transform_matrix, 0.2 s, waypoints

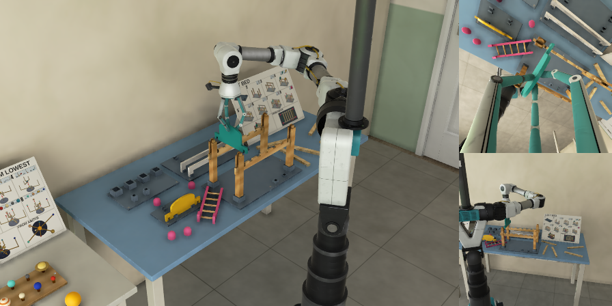R 444 -332 292, -1 -1 -100, -50 -87 1, 16, tips 0 -9 198, 15 8 199, -16 8 199. Base. Camera -20 1440 1296, 22 -83 -52, -97 -25 0
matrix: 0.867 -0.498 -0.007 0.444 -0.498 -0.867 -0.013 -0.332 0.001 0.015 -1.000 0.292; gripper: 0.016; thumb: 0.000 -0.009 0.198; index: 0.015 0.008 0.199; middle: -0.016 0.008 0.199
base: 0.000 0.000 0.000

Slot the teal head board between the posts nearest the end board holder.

matrix: 0.866 -0.499 -0.006 0.443 -0.499 -0.866 -0.013 -0.331 0.001 0.014 -1.000 0.262; gripper: 0.002; thumb: 0.000 -0.001 0.195; index: 0.013 0.001 0.198; middle: -0.015 0.001 0.197
